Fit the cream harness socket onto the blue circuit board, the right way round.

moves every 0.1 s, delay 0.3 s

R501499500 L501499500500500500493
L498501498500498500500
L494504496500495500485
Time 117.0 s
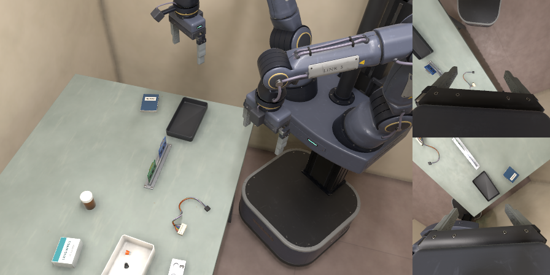C551 R489679476500600500437500578110e544621532 L540695409500600500563500422110e616621417

L485508491500489500500
L475512485501482501492
L467518480501475501500
L463522477501470501493
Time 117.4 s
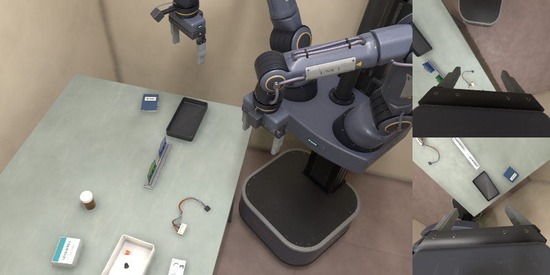C551 R489679476500600500437500578110e544621532 L537697408501600500567500426095e614621416

L461526476501468501500
L462526477501467502492
L465526478500467502500
L467527480500468502493
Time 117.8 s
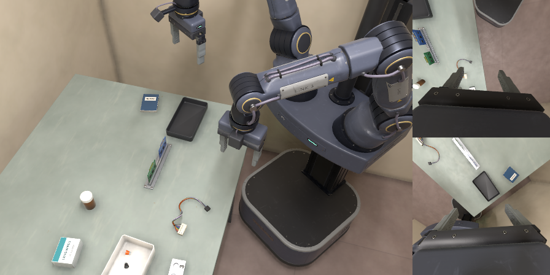C551 R489679476500600500437500578110e544621532 L522705399500600502590501457080e600627415

L469528482500468502500
L472528483500468502492
L474529484500467503500
L476530484500467503495
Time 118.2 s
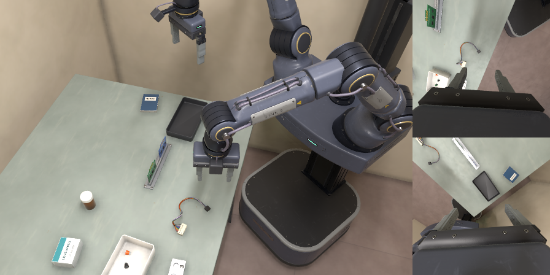C551 R489679476500600500437500578110e544621532 L507717390497600502600503505065e583640414

L478531486500467502500
L481532487500467502500
L484531489499468502500
L488528492499471502500
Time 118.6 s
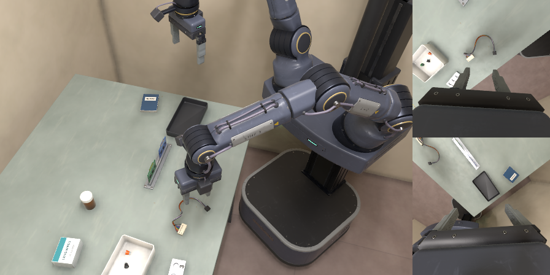C551 R489679476500600500437500578110e544621532 L495730383494600500586505551052e571654413

L491525494499475502500
L494520495499480502500
L497514496499486501500
L499508498500491501500
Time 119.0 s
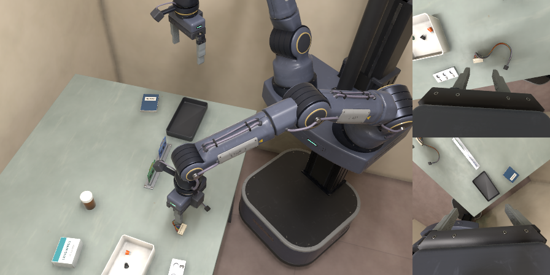C551 R489679476500600500437500578110e544621532 L488745378494600496551507586052e562670412

L500504500500495500500
hold
L501500500
hold
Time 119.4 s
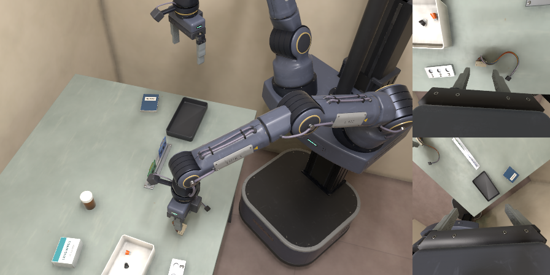C551 R489679476500600500437500578110e544621532 L487749377493600495537508593052e561674412

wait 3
L502499500
L503498500
hold
hold
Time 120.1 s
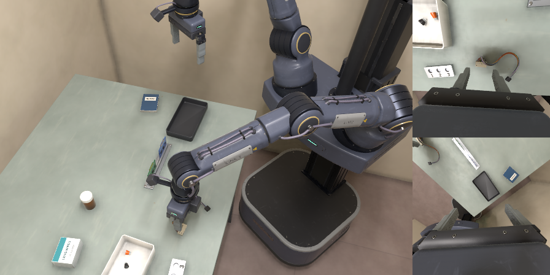C551 R489679476500600500437500578110e544621532 L486750377494600494536508593052e561676412

hold
L502503500
L503508499500500501497
L503514499
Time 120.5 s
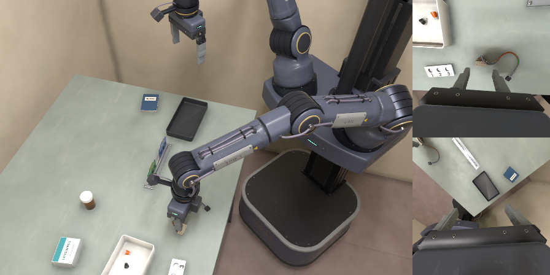C551 R489679476500600500437500578110e544621532 L487749377494600494537508593052e561675412

L502517499
L499519499
L497519499501500500497
L496516501
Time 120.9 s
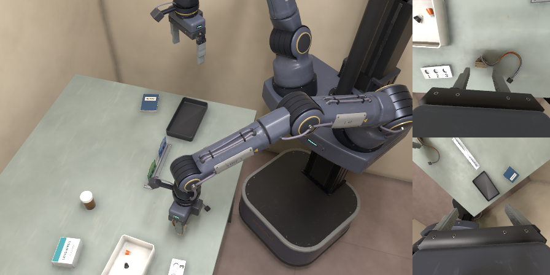C551 R489679476500600500437500578110e544621532 L487754377493600494536508593052e561675412

L496510502500500500497
L497505502
L498503501
hold
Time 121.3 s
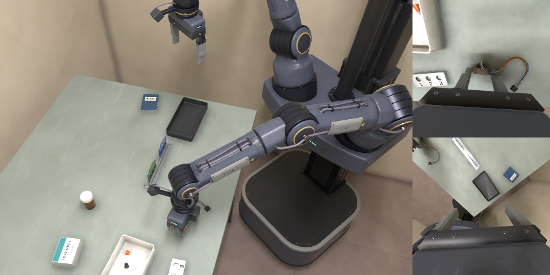C551 R489679476500600500437500578110e544621532 L485761377493600495536507593043e559683411

hold
hold
L501499501500500501497
hold
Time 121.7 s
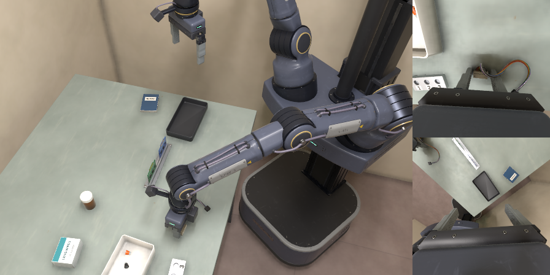C551 R489679476500600500437500578110e544621532 L484763377494600495536507593043e558687411

L502498500
hold
L502499500500500500497
hold
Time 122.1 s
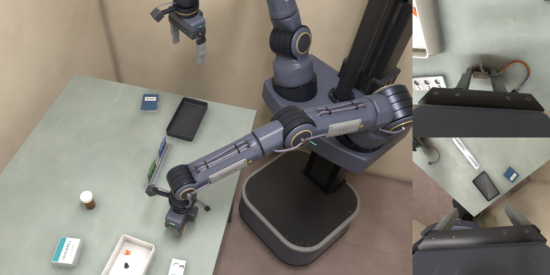C551 R489679477500600500437500578110e544621532 L484763377493600495536507593043e558686411

L502500500500500500497
hold
L501499501500500500497
hold
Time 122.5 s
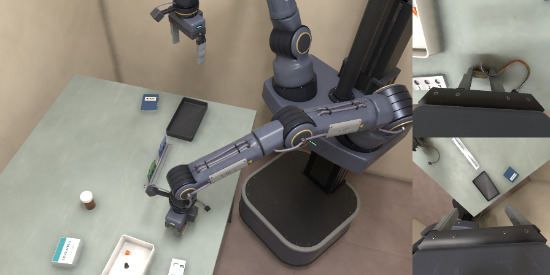C551 R489679476500600500437500578110e544621532 L484763377493600495536507593034e559686411

L504499501500500499500
L509499503501500497500
L513498505503500495500
L515498506503500493500
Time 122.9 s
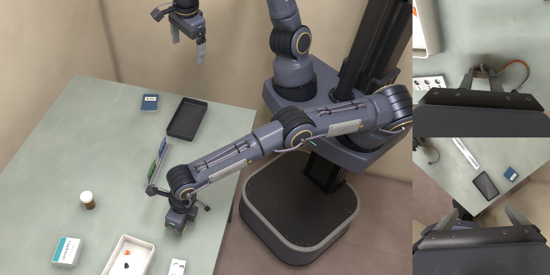C551 R489679476500600500437500578110e544621532 L484763377493600495536507593034e558687411

L513500504502500494500
L510504501
L507505499
L504504500
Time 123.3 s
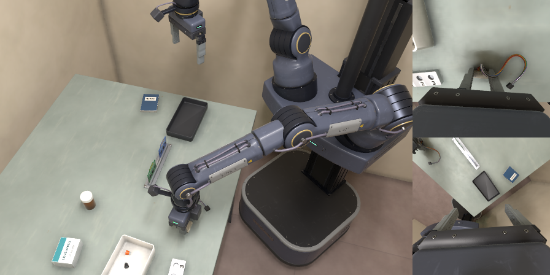C551 R489679476500600500437500578110e544621532 L489763379502600498537501593034e559686411

hold
L502503501
L502499500
L502493500
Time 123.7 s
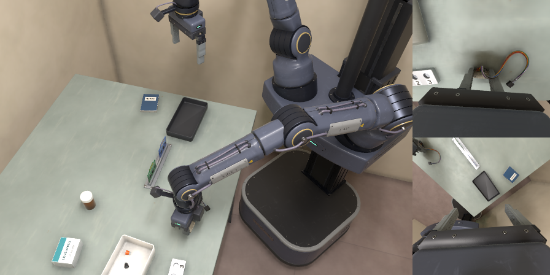C551 R489679477500600500437500578110e544621532 L491764379503600499537500593034e559685411

L501485500
L501478501
L502477500
L502481500
L502486500
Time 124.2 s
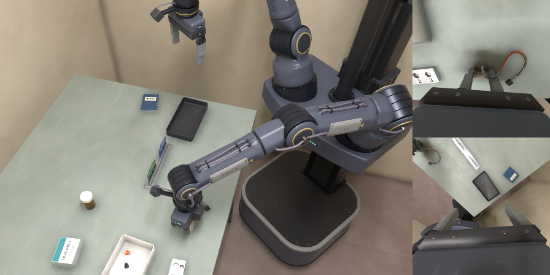C551 R489679476500600500437500578110e544621532 L491761379503600499537500593034e559684411

L501491501
L501495501
hold
hold
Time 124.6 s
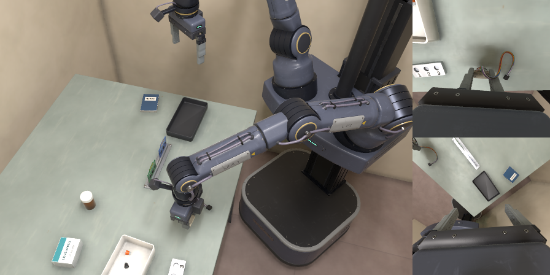C551 R489679476500600500437500578110e544621532 L491753379503600499537500593034e560679411

L502499500
hold
L501498501501500501490
L500497503502500504490
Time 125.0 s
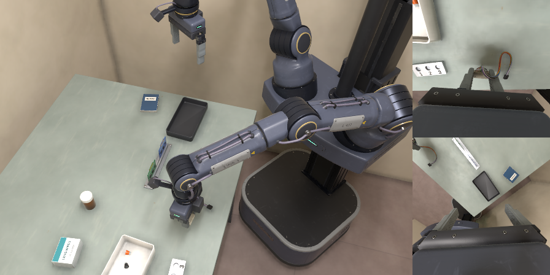C551 R489679476500600500437500578110e544621532 L491752379503600499537500593034e560679412

L498495508503499508490
L496492515505499513500
L495490519506499516500
L494490522506499517500
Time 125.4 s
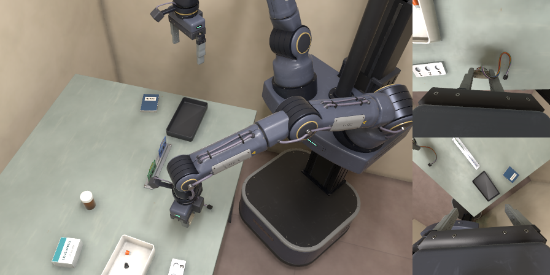C551 R489679476500600500437500578110e544621532 L490752379501600500537500593034e560677411

L494491525507499517500
L494492526507499516500
L494492527506499517500
L494493528506499517500
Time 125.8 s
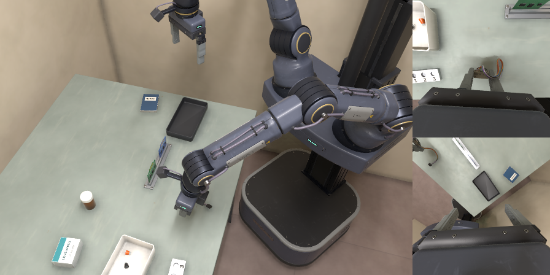C551 R489679477500600500437500578110e544621532 L488749387479597508535500594033e567661412

L495494529506499517500
L495494530506499517500
L494494531506499517500
L494495531506499517500
